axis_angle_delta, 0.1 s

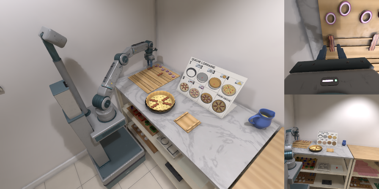R 702 193 55, -1 1 -100, 3 -100 -1, 34. Base. Camera -109 -882 820, 40 64 -65, 80 -60 -10

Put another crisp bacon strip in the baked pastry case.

position: 0.0 0.0 -1.8; rotation: 0.07 -0.98 -0.20 0.1
base: 0.0 0.0 0.0
